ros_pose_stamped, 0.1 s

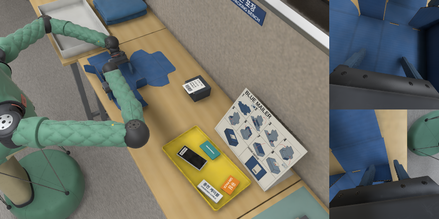R 606 -60 45, 0 0 -100, -100 -4 0, 52. L 728 89 18, 1 -65 -76, -100 -2 0, 99. Base. Camera 286 -1200 1421, 30 53 -79, 87 -49 1
right_pose: {position: {x: 0.6062, y: -0.0601, z: 0.0448}, orientation: {x: 0.722, y: -0.692, z: 0.000, w: 0.003}}
right_gripper: {position: 0.0525}
left_pose: {position: {x: 0.7278, y: 0.0892, z: 0.0182}, orientation: {x: 0.668, y: -0.657, z: 0.249, w: 0.244}}
left_gripper: {position: 0.0993}
base: {forward: 0.0000, left: 0.0000, turn_left: 0.000}

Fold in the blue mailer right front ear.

right_pose: {position: {x: 0.6035, y: -0.0383, z: 0.0509}, orientation: {x: 0.722, y: -0.692, z: 0.000, w: 0.003}}
right_gripper: {position: 0.0404}
left_pose: {position: {x: 0.7254, y: 0.0867, z: 0.0079}, orientation: {x: 0.669, y: -0.659, z: 0.245, w: 0.242}}
left_gripper: {position: 0.1000}
